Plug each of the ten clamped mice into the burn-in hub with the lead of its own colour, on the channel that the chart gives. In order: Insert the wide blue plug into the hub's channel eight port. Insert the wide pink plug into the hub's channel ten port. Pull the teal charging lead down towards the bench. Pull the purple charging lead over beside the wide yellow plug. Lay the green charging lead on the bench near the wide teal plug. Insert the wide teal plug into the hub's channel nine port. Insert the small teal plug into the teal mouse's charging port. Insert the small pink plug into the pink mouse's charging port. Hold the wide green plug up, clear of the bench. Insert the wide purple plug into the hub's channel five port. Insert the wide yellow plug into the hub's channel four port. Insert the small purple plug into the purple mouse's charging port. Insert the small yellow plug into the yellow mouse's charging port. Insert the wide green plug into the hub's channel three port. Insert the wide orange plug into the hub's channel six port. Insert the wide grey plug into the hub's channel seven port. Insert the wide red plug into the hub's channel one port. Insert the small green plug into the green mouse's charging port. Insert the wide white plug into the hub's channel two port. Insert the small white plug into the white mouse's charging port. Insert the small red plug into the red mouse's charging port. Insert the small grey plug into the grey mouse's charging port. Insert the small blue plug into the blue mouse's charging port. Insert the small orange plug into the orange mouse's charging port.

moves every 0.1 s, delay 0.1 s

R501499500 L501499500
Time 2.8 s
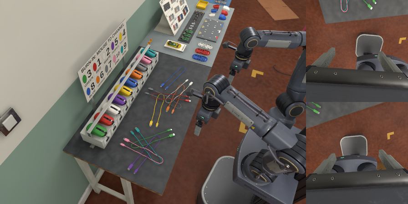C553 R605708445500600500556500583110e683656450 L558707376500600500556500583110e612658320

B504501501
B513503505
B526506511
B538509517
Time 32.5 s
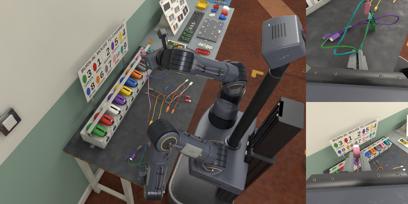C553 R496654423450550571582500558015e586667409 L501789364491563577599500512003e514678346

R503497511500505501500
R502498507
hold
hold
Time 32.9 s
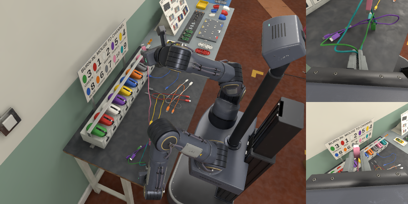C553 R496654427454550573585501553015e583668410 L501789365491564576599500512003e514678346

hold
hold
R502499501
hold
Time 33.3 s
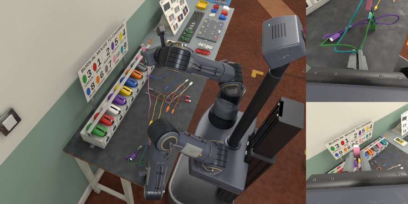C553 R496654426454550573585501553015e583668410 L501789365491564576599500512003e514678346

hold
hold
hold
hold
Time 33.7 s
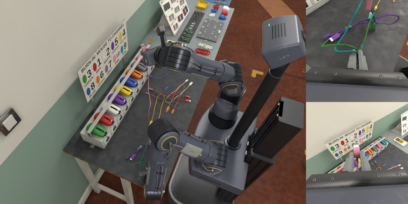C553 R496654427454550573585501553015e583668410 L501789365491564576599500512003e514678346

hold
hold
hold
hold
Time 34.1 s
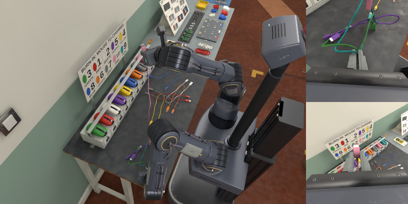C553 R496654427454550573585501553015e583668410 L501789365491564576599500512003e514678346

hold
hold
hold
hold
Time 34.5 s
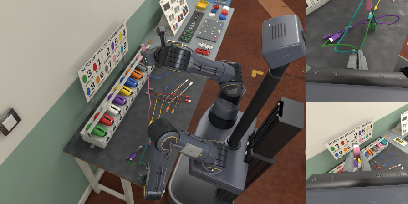C553 R496654427454550573585501553015e583668410 L501789365491564576599500512003e514678346

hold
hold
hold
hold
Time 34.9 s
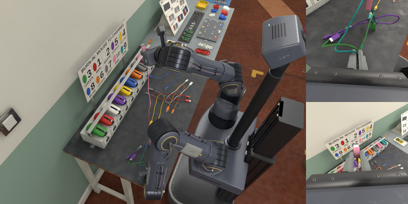C553 R496654427454550573585501553015e583668410 L501789365491564576599500512003e514678346

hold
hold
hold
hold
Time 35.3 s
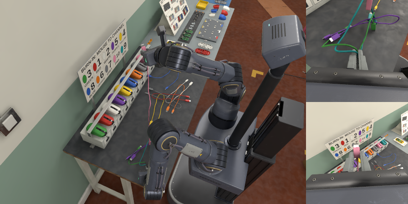C553 R496654427454550573585501553015e583668410 L501789365491564576599500512003e514678346

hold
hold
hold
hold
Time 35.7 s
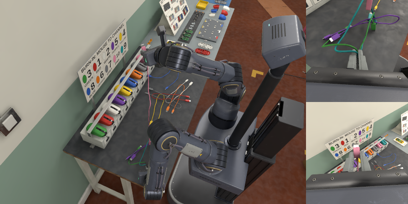C553 R496654427454550573585501553015e583668410 L501789365491564576599500512003e514678346

R503486500509501504500
R503475499516502508500
R503478498516503509500
R503489502510504506500 L501499499
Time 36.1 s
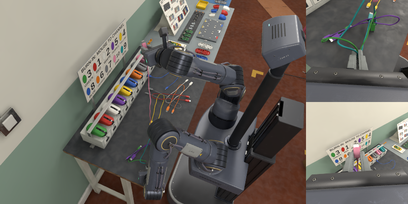C553 R496648426452536580586499552015e584669407 L501789365491564576599500512003e514678346

R504502510505508503500 L499495494500501500500e500500502
R505511519501513501500 L498492488499502500500
R506519537497518499500 L497490483499503500500
R506524554493522498500 L497490481498504500500
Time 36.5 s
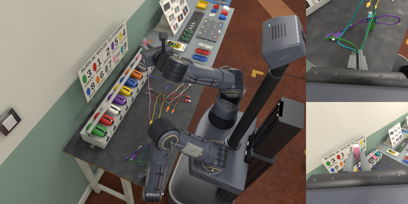C553 R497649431462529588592500540015e583671405 L500787361493564576600500510003e515677347

R507528566489525498500 L496494480498505500500
R507531565488525498500 L496499480498505500500
R507531552487522499500 L496505479498505500500
R508530534487518499500 L496508481498504500500
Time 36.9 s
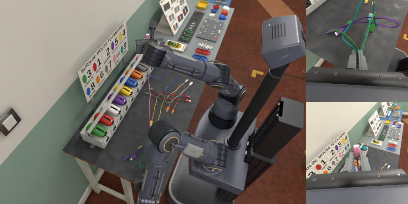C553 R499661456494543590600500507015e573672413 L498785353498566575600500503003e515677345

R509526523490511500500 L496510484498504500500e486515498
R510525520494504500500 L497509487498503500500e488513499
R513528522496500501500 L499505492
R517535527496500501500
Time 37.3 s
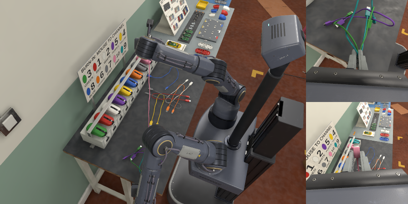C553 R502673466506554584600499493015e570671418 L497789346502568573600499498003e510682343

R520538531496500501500
R522540536494501501500 L501499501
R525540538493501501500
R528541540492502501500
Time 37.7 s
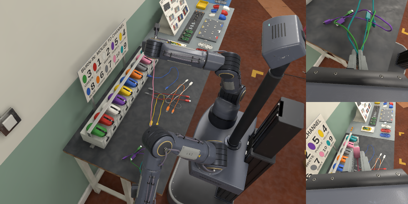C553 R509689479506560580600500492015e582664420 L497789346502568573600500498003e510683343

R530543541491501501500
R529544541491501501500
R527546541491500501500
R526546539491499501500e509493524
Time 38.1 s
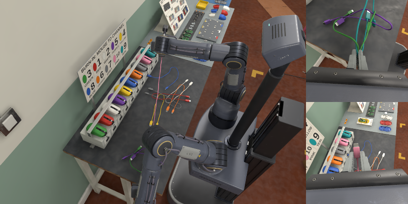C553 R520707496507569572600500491015e590658428 L497789346501568573600500498003e510683343

R526548539490497501500e508494527
R525548538489496501500
R524549539489493500500
R522549539489490500500
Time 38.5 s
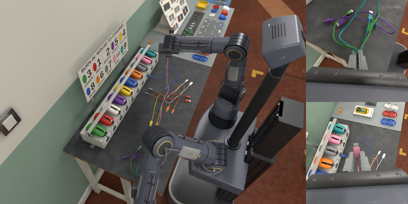C553 R529727512504579562600500495015e593656439 L497789346501568573600500498003e510683343

R519549539490486500500
R516549539489483500500
R513549540489480499500e493507545
R509548540488477498500e485512545
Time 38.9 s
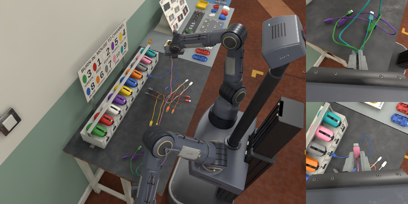C553 R536747528493587549599499515015e594656456 L497789346501568573600500498003e510683343

R502545539489473497500e480517547
R496541537489470496500e479523550
R491540536490468495500e480529553
R488543536490466494500e480537558
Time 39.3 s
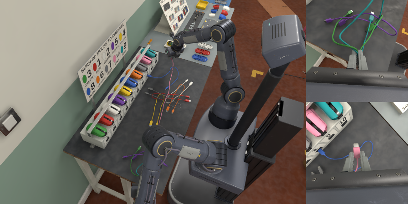C553 R536766544484594530586499551015e586662475 L497789346501568573600500498003e510683343

R486541532492468495500
R484535524495473497500
R483528517498479499500
R483524512500482500500
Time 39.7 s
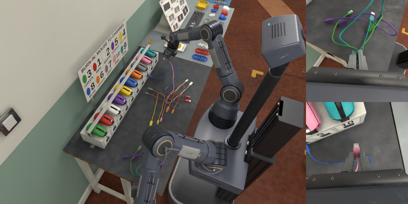C553 R530781556482597514559500581015e579676495 L497789346501568573600500498003e510683343

R486521510500485500500
R488519509500487500500
R492513507500491500500
R496506503
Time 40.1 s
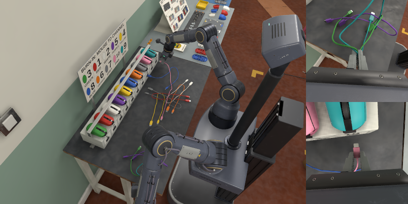C553 R525790560480597509541500591015e576686503 L497789346501568573600500498003e510683343

hold
hold
hold
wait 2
R500499499 L500500499
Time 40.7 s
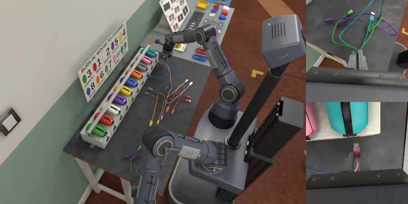C553 R524791560479597509540500592015e575688504 L497789346501568573600500498003e510683343

R499499498
hold
L501500499
R501499500
